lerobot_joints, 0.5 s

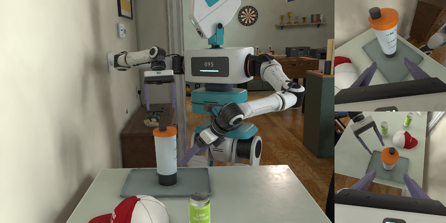R joints 99 47 -83 125 -97 76 45, 448 -88 308, 40 29 -87, 59 -81 0, 101. L joints 68 39 -73 71 -67 71 -73, 543 118 146, -5 -67 -74, -100 7 0, 101. Torso joints 375. Base. Camera 1534 699 603, -80 -55 -23, -56 83 -5
{"right_j1.pos": 99.1, "right_j2.pos": 46.6, "right_j3.pos": -82.7, "right_j4.pos": 125.3, "right_j5.pos": -97.4, "right_j6.pos": 76.2, "right_j7.pos": 45.3, "right_grip.pos": 79, "left_j1.pos": 68.1, "left_j2.pos": 39.1, "left_j3.pos": -73.2, "left_j4.pos": 70.6, "left_j5.pos": -66.8, "left_j6.pos": 71.1, "left_j7.pos": -72.7, "left_grip.pos": 79, "t1.pos": 375.2, "forward.pos": 0.0, "left.pos": 0.0, "turn_left.pos": 0.0}

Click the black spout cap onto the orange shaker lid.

{"done": true}
